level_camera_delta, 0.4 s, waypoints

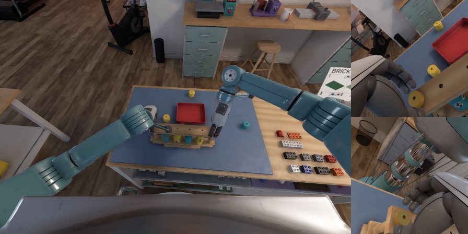R 168 528 295, 0 100 0, -47 0 -88, 37, tips 15 20 124, 24 73 125, 6 72 125. L -95 527 316, -1 100 0, 4 0 -100, 37, tips 15 -21 124, 24 -73 125, 6 -73 125. Base. Head 0 56. Camera 693, 0 83 56, 100 0 0

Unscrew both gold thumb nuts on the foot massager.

R501500500500607500500t500499500i500500500m500500500 L500500498500607500501t499500500i500499500m500500500 B500500500 E500500
